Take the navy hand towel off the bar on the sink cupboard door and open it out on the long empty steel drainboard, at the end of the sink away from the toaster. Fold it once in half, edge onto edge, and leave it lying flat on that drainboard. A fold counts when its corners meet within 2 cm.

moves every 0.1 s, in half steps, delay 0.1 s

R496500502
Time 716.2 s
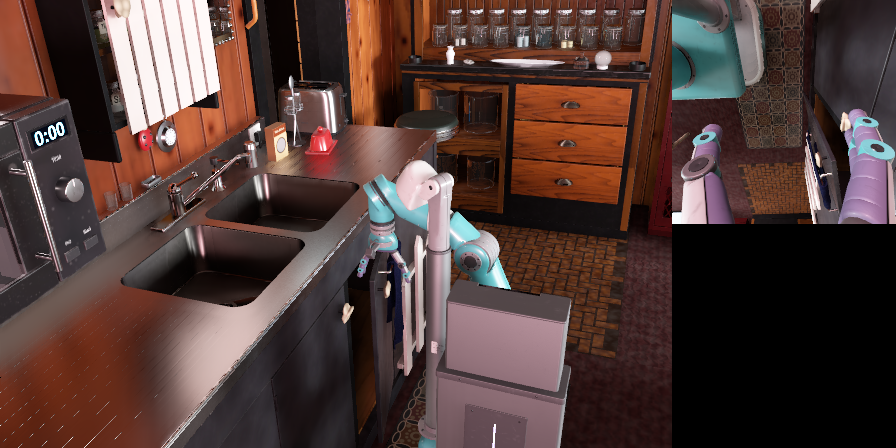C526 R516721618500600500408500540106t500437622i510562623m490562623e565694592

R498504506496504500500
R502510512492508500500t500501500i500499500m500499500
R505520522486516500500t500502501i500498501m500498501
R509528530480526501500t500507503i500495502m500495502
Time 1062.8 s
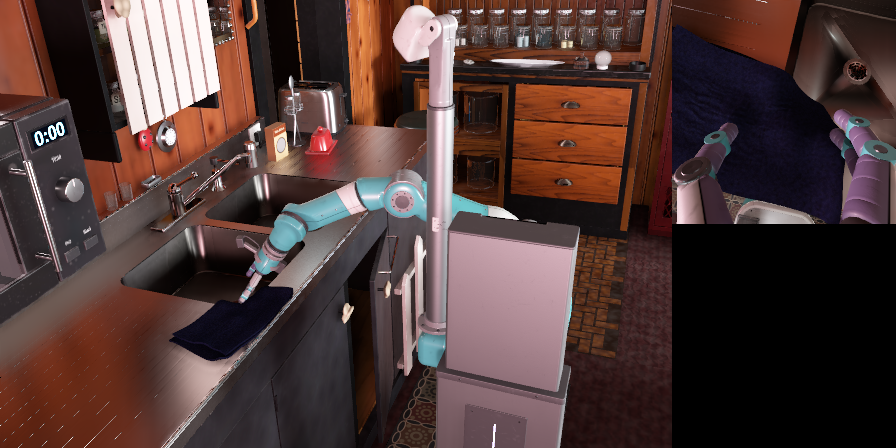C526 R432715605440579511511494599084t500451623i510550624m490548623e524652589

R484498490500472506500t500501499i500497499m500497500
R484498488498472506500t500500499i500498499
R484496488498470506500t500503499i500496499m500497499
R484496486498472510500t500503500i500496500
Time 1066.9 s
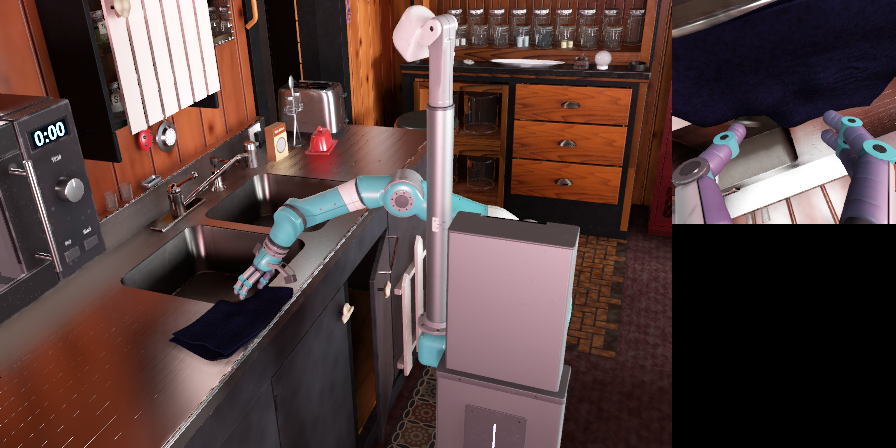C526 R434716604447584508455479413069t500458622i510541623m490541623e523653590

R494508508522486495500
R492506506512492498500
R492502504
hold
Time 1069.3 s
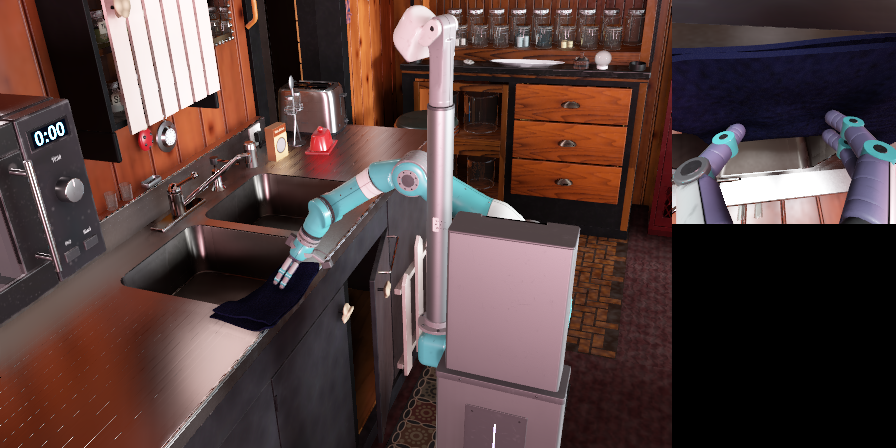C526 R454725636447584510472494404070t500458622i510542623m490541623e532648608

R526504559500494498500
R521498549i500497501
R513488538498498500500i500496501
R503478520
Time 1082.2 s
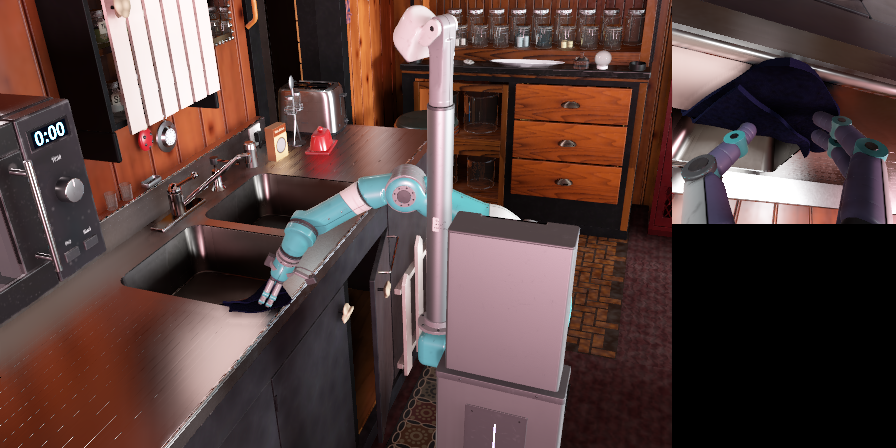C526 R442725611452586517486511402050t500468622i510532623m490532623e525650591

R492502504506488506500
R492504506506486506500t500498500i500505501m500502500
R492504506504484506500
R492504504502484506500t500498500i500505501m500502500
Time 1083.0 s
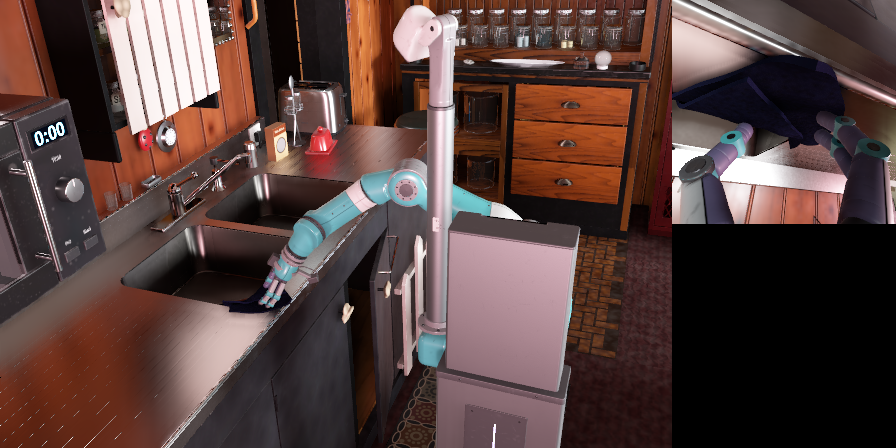C526 R441724611440580508505514401056t500464622i510535623m490535623e527648595

R488506506492490504500
R488508504488494502500
R488510506484498500500
R488510504484498500500i500502500
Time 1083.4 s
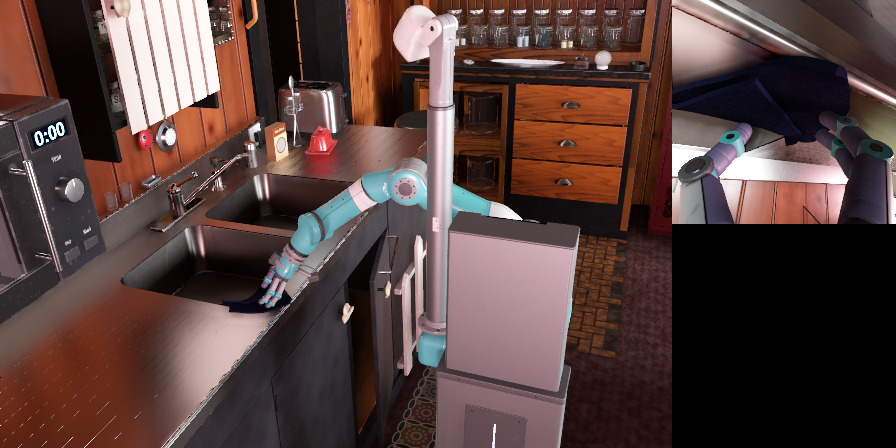C526 R441725612438578499510507401058t500464622i510537623m490535623e527650598

R488508502488498500500
R490506502492500500500i500501500
hold
Rt500499500
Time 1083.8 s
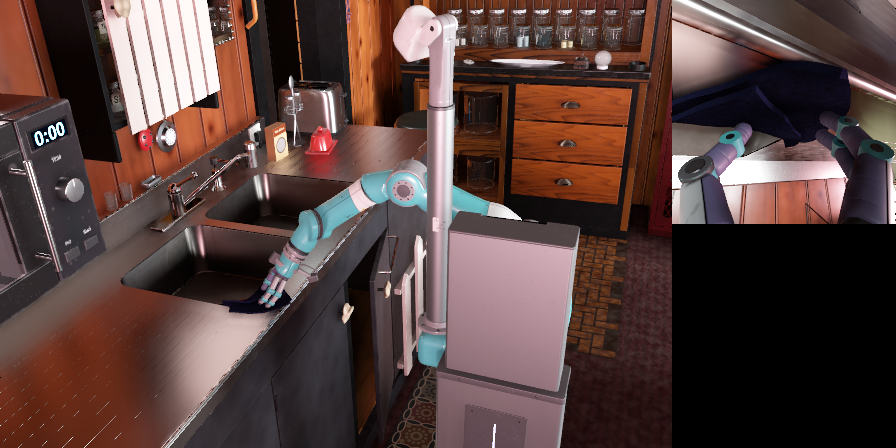C526 R441725612438578493511499401058t500464622i510537623m490535623e527651599

Ri500500501
hold
R490504500
R490506498498500498500
R490506494
R492506488i500501500
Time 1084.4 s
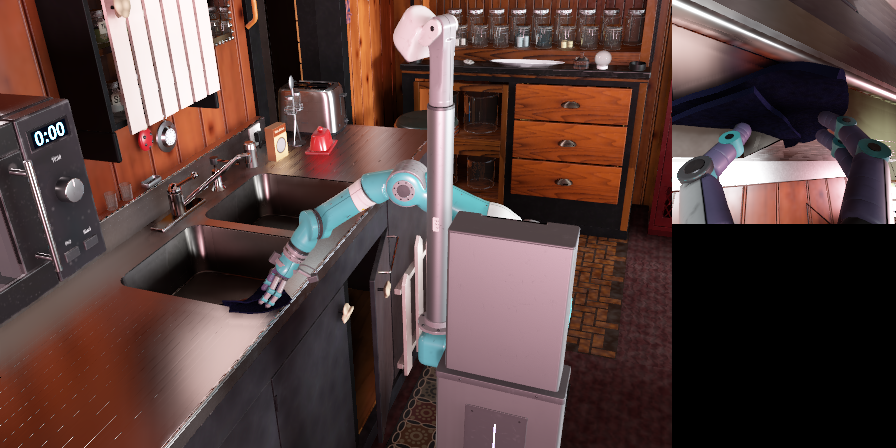C526 R441726612438578492510498401058t500463622i510536624m490535623e527651599

R494506482498498500500i500501500
R495506478
R491504474i500502500
R485504470
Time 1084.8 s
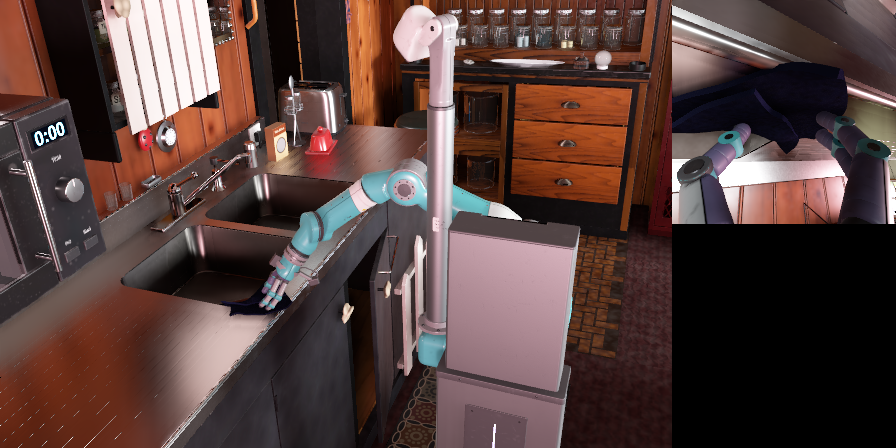C526 R441726607438578491511498401058t500463622i510534623m490535623e527650597

R481504467
R477504467i500503500
R475504465t500501499i500504500
R475504463500498500500
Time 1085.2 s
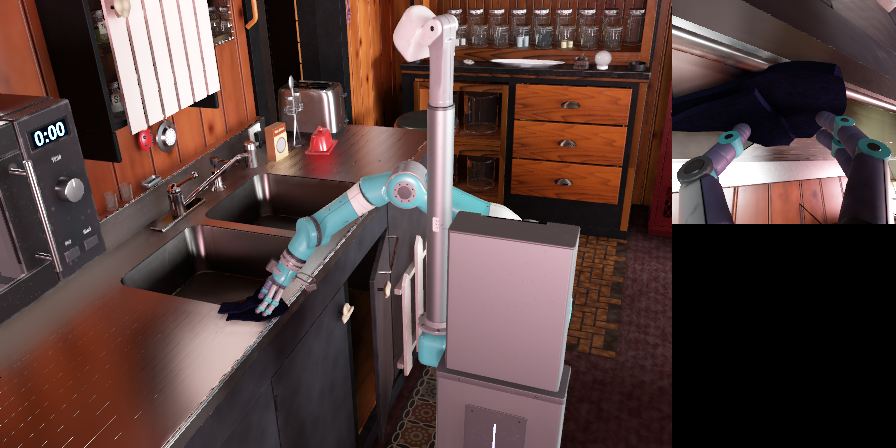C526 R439726601438578491511498401058t500463622i510534623m490535623e526650594

R475504463500498502500
R475504463t500501500i500504500
R475504463
R475504463500498500500
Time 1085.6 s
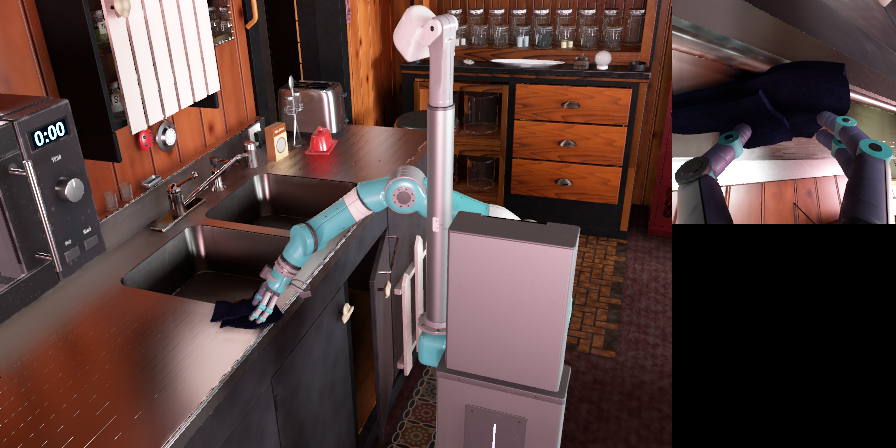C526 R436726593438578491512498401058t500464621i510536623m490535623e524651590

R477504469t500500501
R481504475i500503501
R484504486
R486504492
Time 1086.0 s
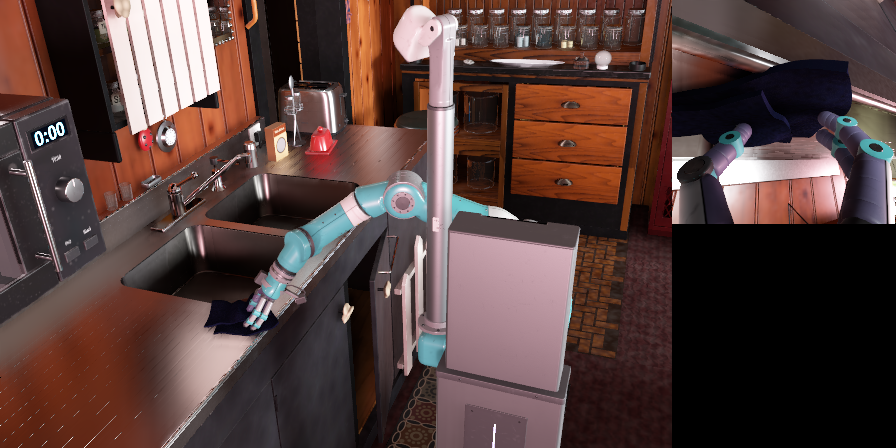C526 R434726588437577491512498401058t500464622i510536623m490535623e523653587

hold
R490506498
hold
hold
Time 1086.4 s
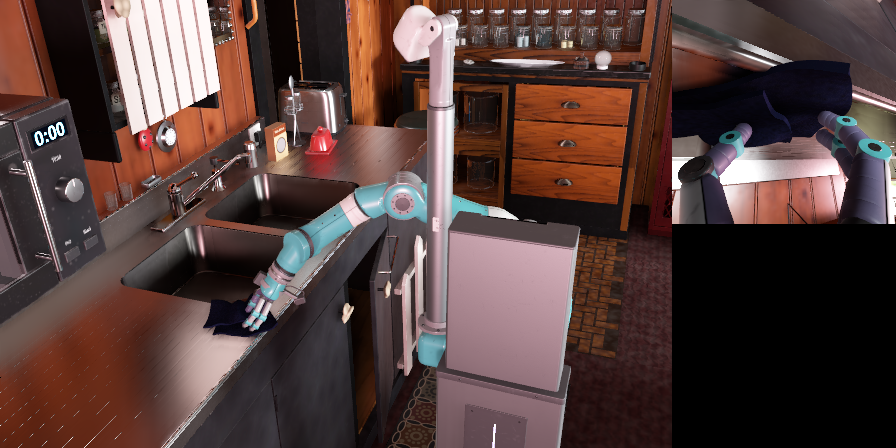C526 R433726588437577491512498401058t500464622i510536623m490535623e523653587

Rt500499500
hold
Ri500502500
hold
R490504498498500500500
R490504498494498500500
R490504500490498498500
R488502500486498498500
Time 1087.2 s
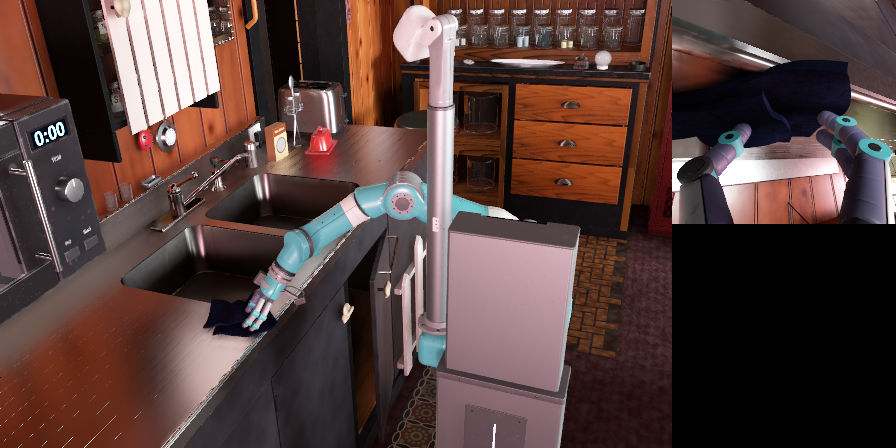C526 R433726588438577488513495401059t500463622i510536623m490535623e523653588

R488500498484498498500
R486500496484496498500i500499500
R486500490484496498500t500501500
R484500484484496498500
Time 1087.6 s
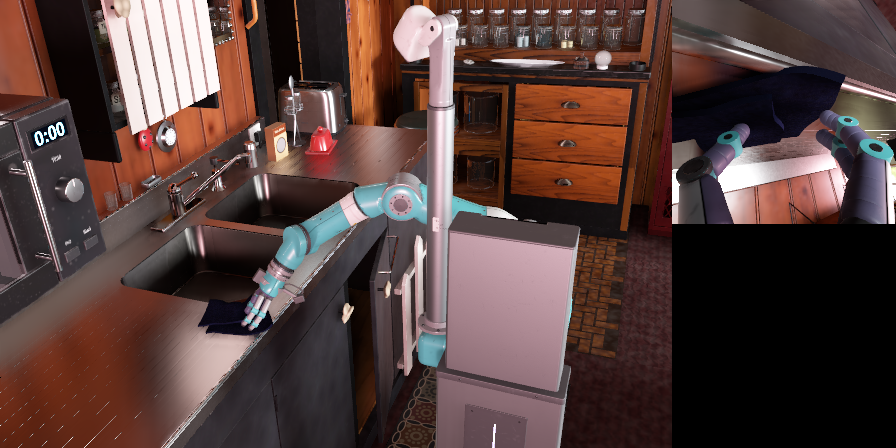C526 R433725587439576479515485402060t500462622i510537623m490535623e522655590

R483500480484494498500t500502500
R483500478484492500500i500499500
R483502474486492500500t500503500
R481502471490492500500
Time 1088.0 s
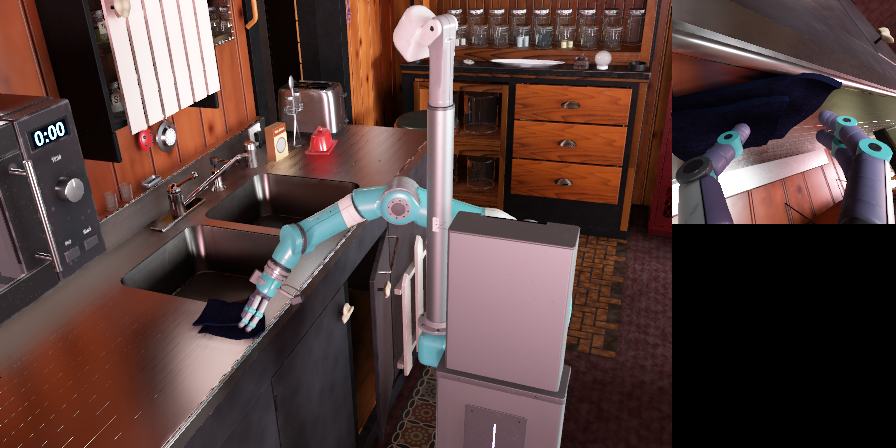C526 R431724582440574469518475405059t500462622i510536623m490535623e521658590

R481504469494492500500
R481504469496492500500
R481504469498492498500t500502500
R481504471498492498500
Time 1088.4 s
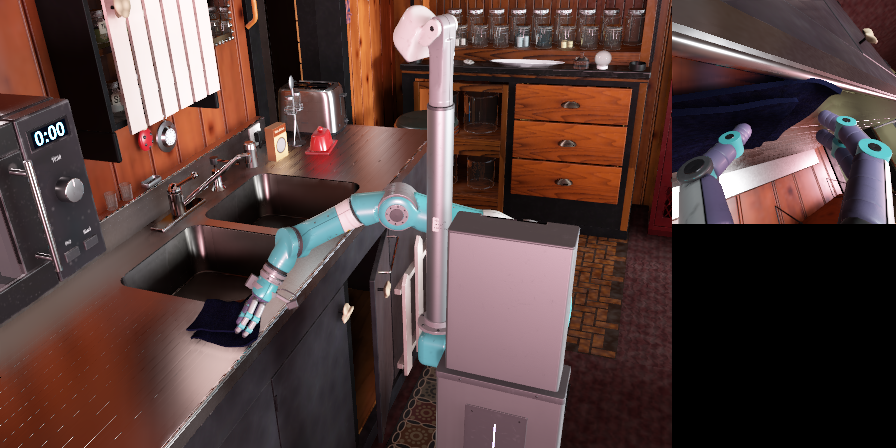C526 R430724576442574465523474406058t500464622i510536623m490535623e520661588

R481504477498492500500
R482504484
hold
R488504496
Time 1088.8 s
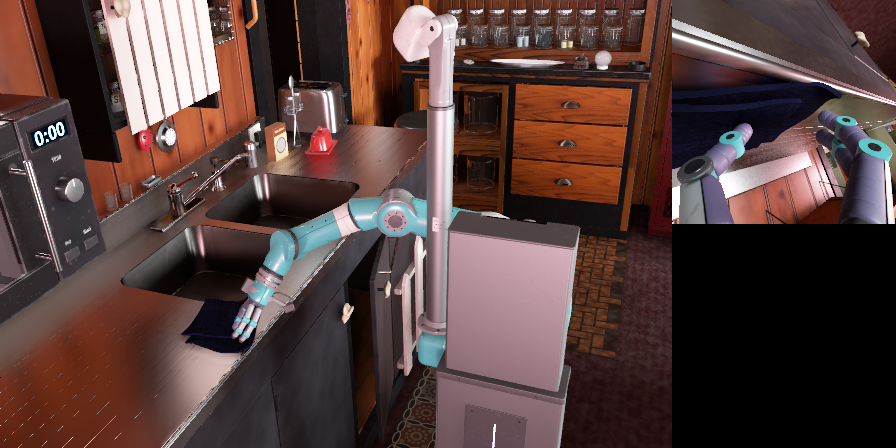C526 R428724572443573463526474407057t500464622i510536623m490535623e519663587

Rt500500501
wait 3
R488498500504498502500t500499500
R486490502510496506500t500499499
R474492507508492508500
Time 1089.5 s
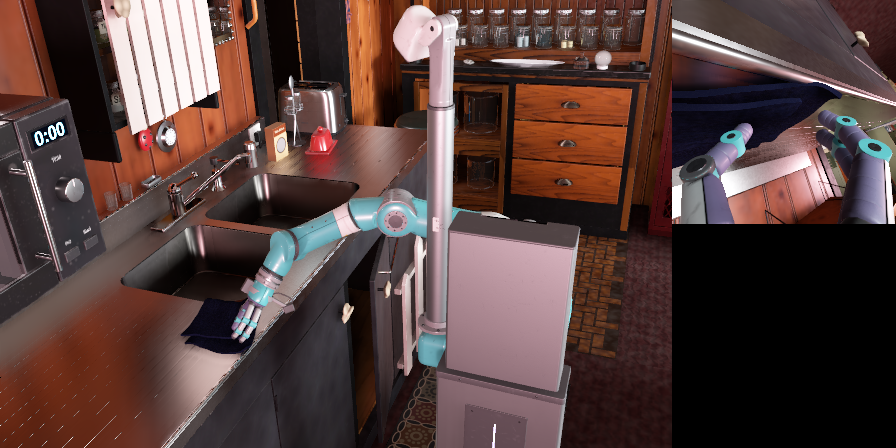C526 R428723572442573464528476407058t500464623i510536623m490535623e519662586

R466500515502490508500
R470510515496490506500
R478516509492494504500
R484512504
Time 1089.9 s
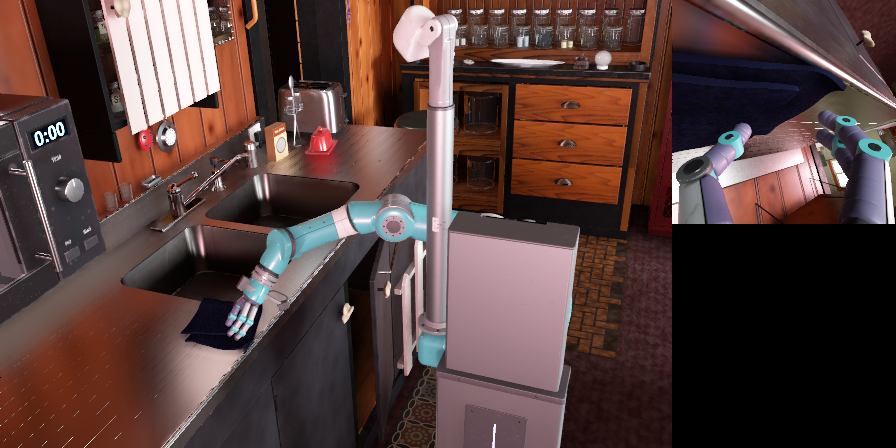C526 R425723574441571461534478409058t500463622i510536623m490535623e518669589

R488506504498500502500
hold
hold
R486504502t500500501
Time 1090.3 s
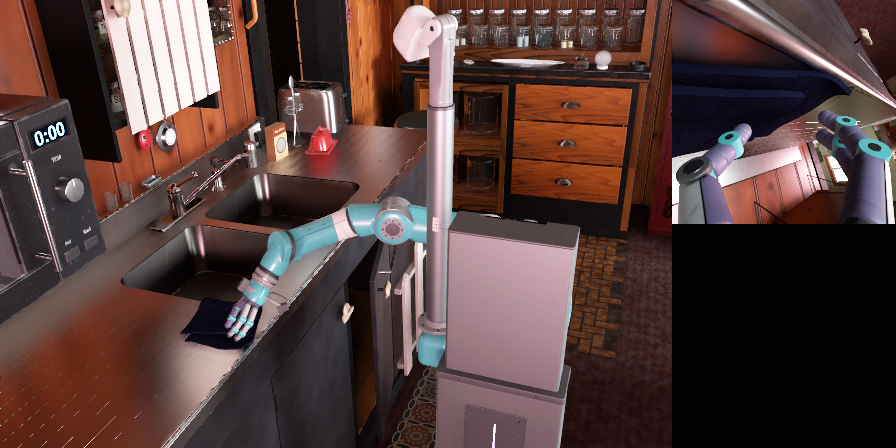C526 R425724574440569460535478409058t500464622i510536623m490535623e518669589

hold
Rt500499501
Rm500501500
R488496502504500500500t500498500
R490488504510502502500t500496500i500502500m500503500
R489488520512508502500
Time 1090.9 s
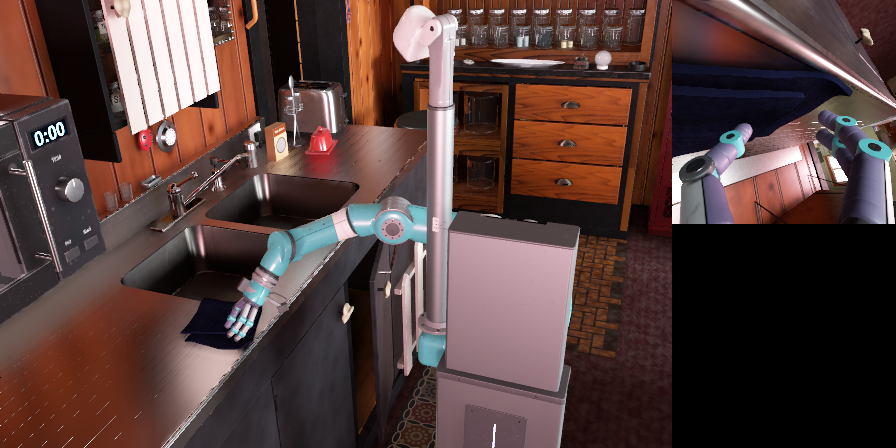C526 R425723575440570462534480408059t500463623i510536623m490536623e518666588

R491494540510514500500m500502500
R489508538502514498500t500500499
R487520524496512496500
R488518510496508498500
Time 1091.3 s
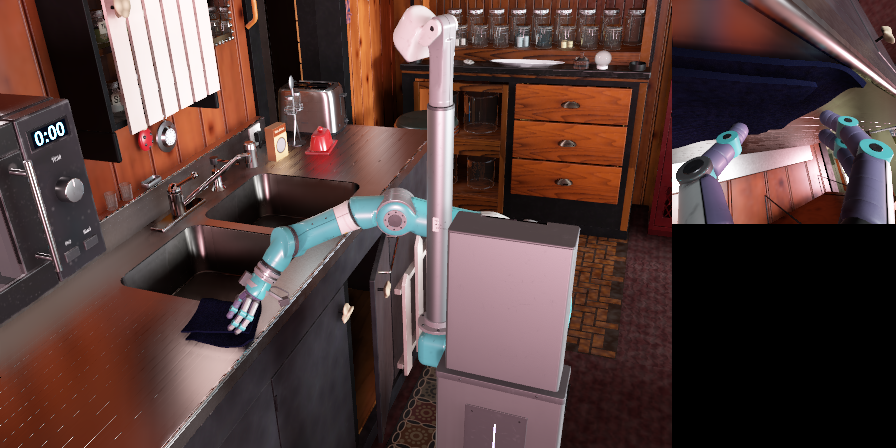C526 R425723581437572470526484405063t500461622i510538623m490538623e519664589

R488510504
hold
Rt500499501
hold
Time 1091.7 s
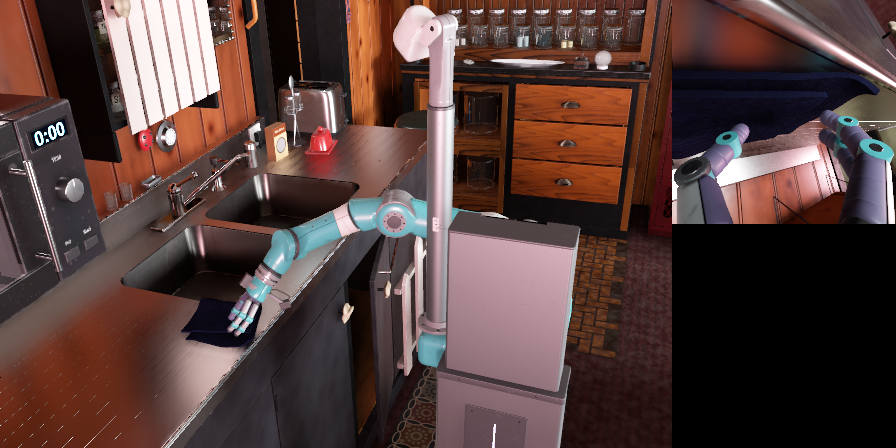C526 R425725581436572471524483404062t500461622i510538623m490538623e519665589

hold
R488504498504500500500
R488506496510500502500
R488506496512498502500
R488506498510498502500
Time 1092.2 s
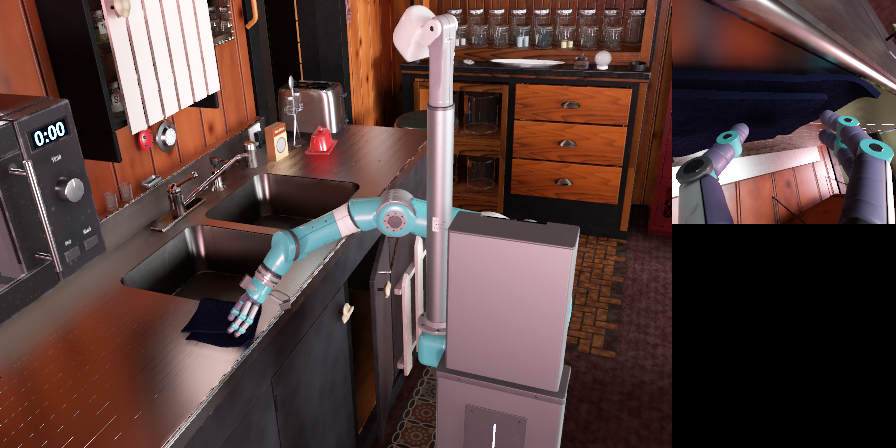C526 R425725581435572475524488404063t500461623i510538623m490538623e519663588

R488506500506500502500
R488504500
hold
Rt500500499
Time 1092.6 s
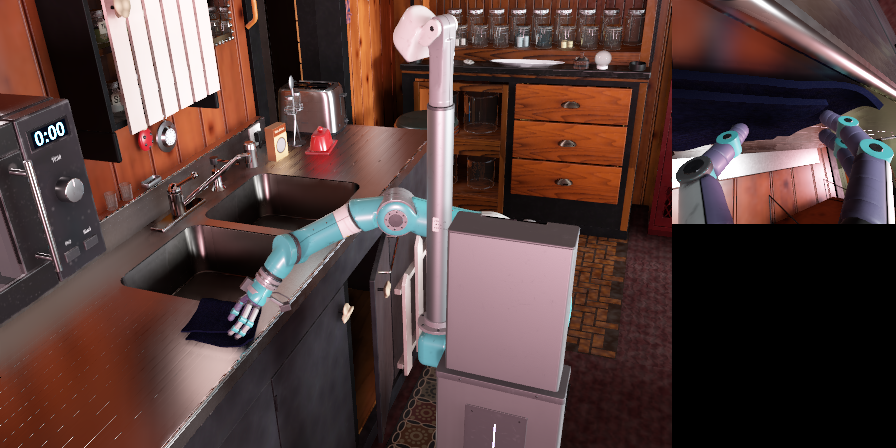C526 R425725581434572478524492403063t500460622i510538623m490538623e519662587

Rt500503500i500498500m500497500
R488502504t500505500i500496500m500496500
R488502506498500498500t500510499i500492499m500492499
R488504508t500516498i500488499m500488499
R486504508496500498500t500515498i500488499m500488499
R486502508t500514497i500488498m500488498
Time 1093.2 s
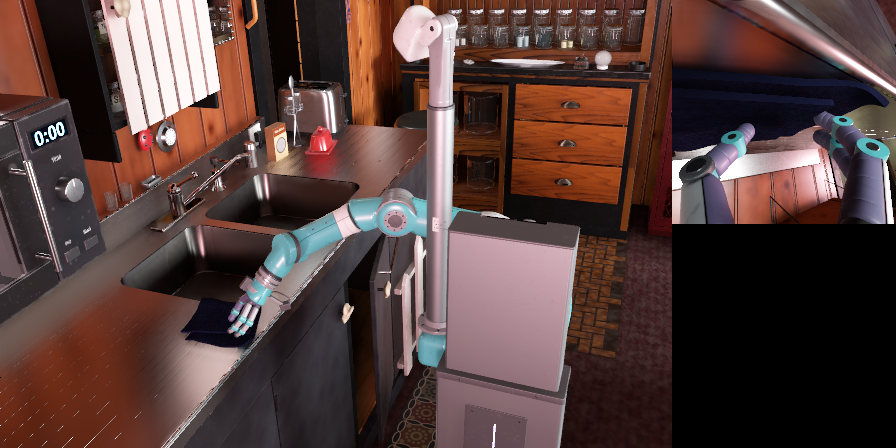C526 R425726582435573478524492403043t500472621i510529623m490529622e519664588

R486502508496498500500i500490499m500490499
R486502508t500505500m500494500
R486502508496500500500t500501501i500497500
R488502508t500498502i500501501m500501501
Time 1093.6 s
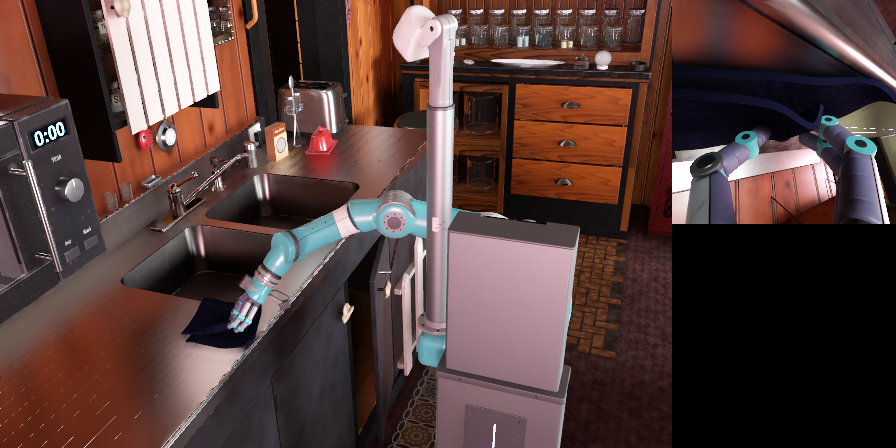C526 R424726583435572476525489404022t500482620i510518622m490518622e519665589

R486502508496500498500t500497502i500502501m500502501
R486502510t500496502i500503501m500503501
R486502508t500498501m500502501
R486502508t500504500i500497500m500497500
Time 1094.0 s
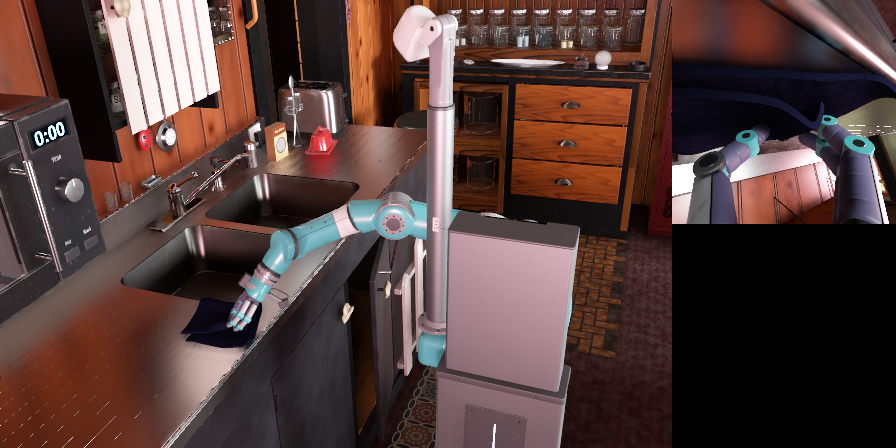C526 R424725585436572474524487404026t500479622i510520623m490520623e519666590

R486502508t500509497i500492498m500492498
R486502508t500513496i500489497m500489497
R486502508t500511496i500490497m500490497
R486500508t500508497i500493498m500493498
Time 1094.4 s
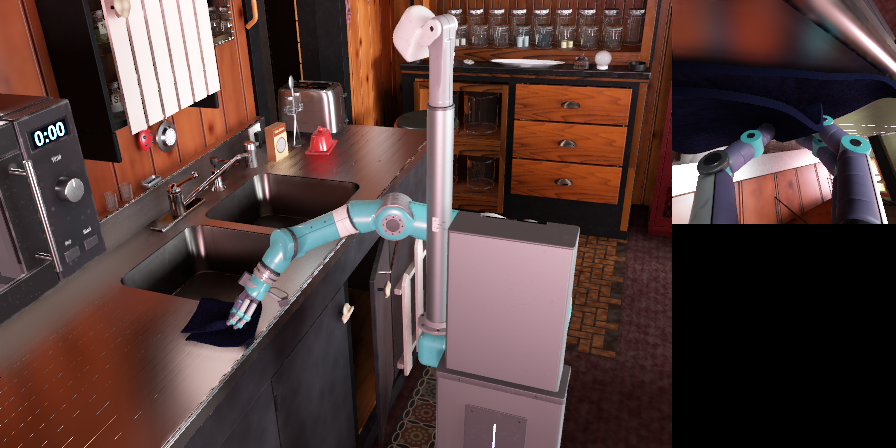C526 R423725586436572474524487404009t500489619i510513621m490512621e518667591

R486500508t500505499i500495499m500495499
R486500508502500502500t500505499i500495499m500496499
Rm500496500
R486500504t500505498i500494499m500495499
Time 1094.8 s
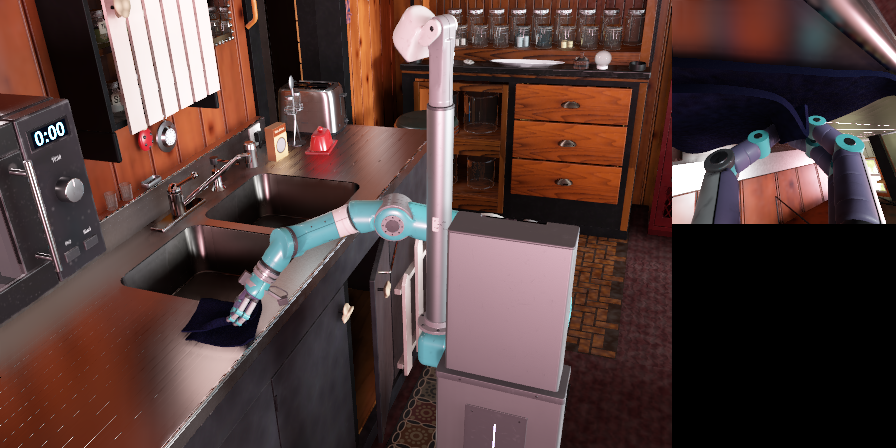C526 R423725587435572475524488404003t500492619i510510621m490509620e518667591

Rt500506498
Rm500495499
Rt500507497i500494498m500495498
Ri500493498m500494498
Rt500508497
hold
Rm500494498
Ri500493497m500493498
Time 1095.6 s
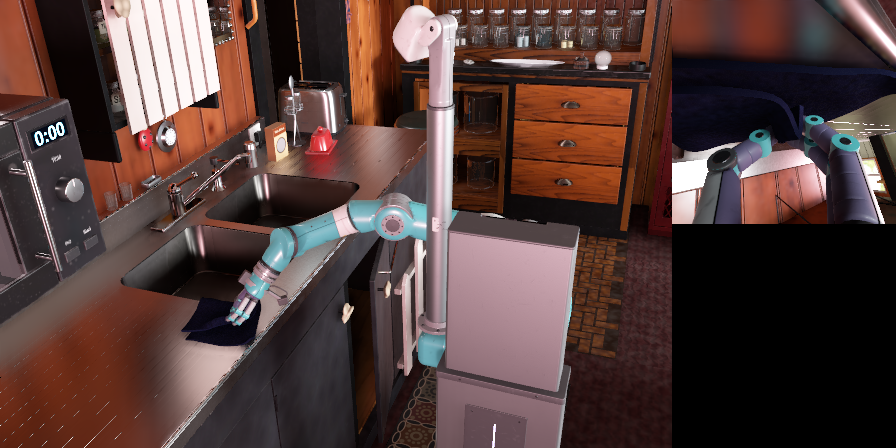C526 R423725587435572475524488404001t500492620i510508622m490508622e518667591

Rt500508496i500492497
Rt500509496
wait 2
R488498502m500492497
R488492500
R488486500
R488482498i500492497
R488480498
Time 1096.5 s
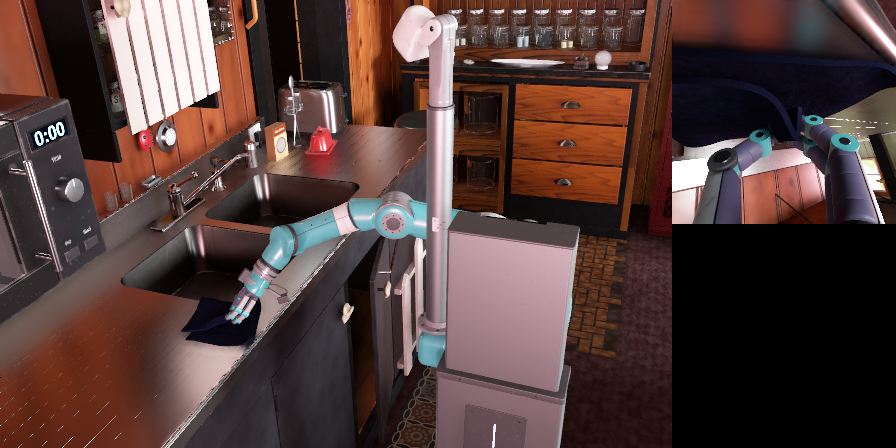C526 R423723587435572475524488404001t500492620i510508622m490507622e519666591

R490478496
R490478494
R492482492
R492482490
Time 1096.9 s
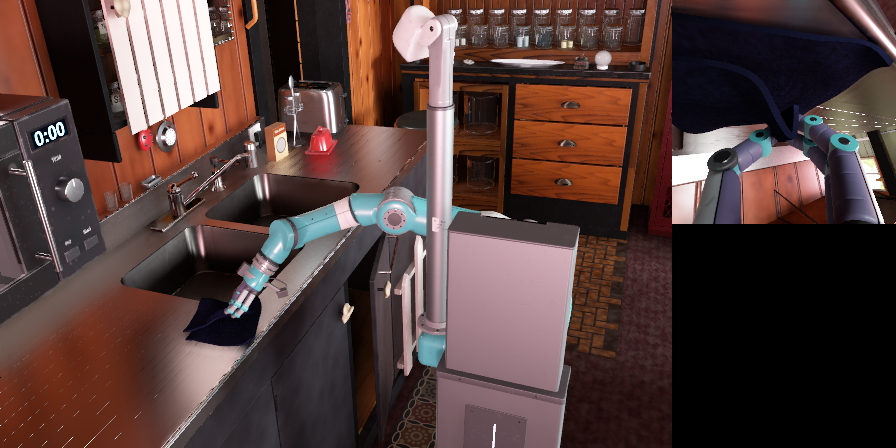C526 R424718585435572475524488404001t500492620i510508622m490507622e520662590

R492482488
R490486490
R490490494
hold
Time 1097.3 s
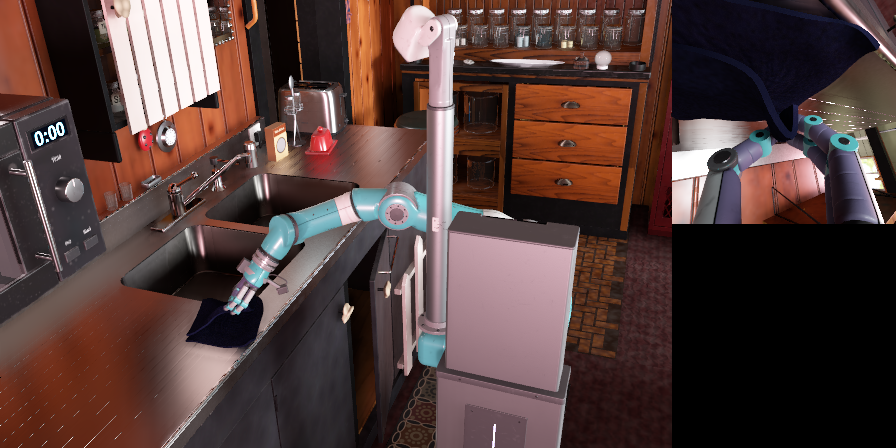C526 R424714583435572475524488404001t500492620i510508622m490507622e520659589

hold
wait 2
R490498498498500498500
R490494494494500498500
R492492490490500498500
